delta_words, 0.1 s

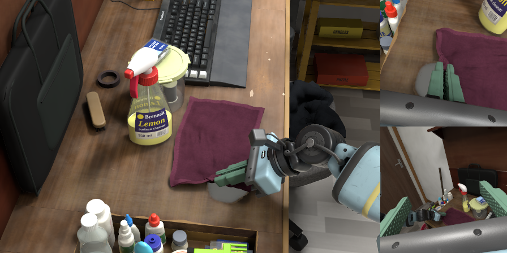R 367 346 1056, -78 7 -62, -62 3 78, 110. L 64 828 672, -79 60 15, 20 2 98, 4. Camera 852, 0 71 70, 100 0 0

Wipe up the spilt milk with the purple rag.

R right 0 L right 10 down 3 near 20 ccw 1 close 4
